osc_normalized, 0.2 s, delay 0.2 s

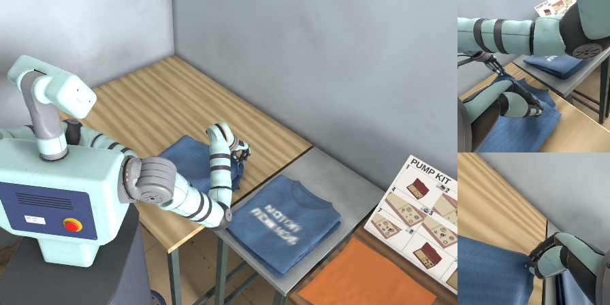R 474 -440 66, 0 0 -100, 58 -82 0, 1, tips 13 35 103, 16 47 105, 3 48 104. L 238 -283 61, -21 -24 -95, -64 76 -5, 0, tips 13 -39 105, 19 -41 105, 5 -39 105. Base. Camera -644 -475 1174, 72 5 -69, 11 -99 5

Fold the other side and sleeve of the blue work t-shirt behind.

[-0.002, -0.002, 0.001, 0.000, 0.000, 0.000, 1.00, 0.000, 0.000, 0.000, 0.000, 0.000, 0.000, 0.000, 0.000, 0.000, 0.001, 0.000, 0.002, 0.000, 0.000, 0.000, 1.00, 0.000, 0.000, 0.000, 0.000, 0.000, 0.000, 0.000, 0.000, 0.000, 0.000, 0.000, 0.000]
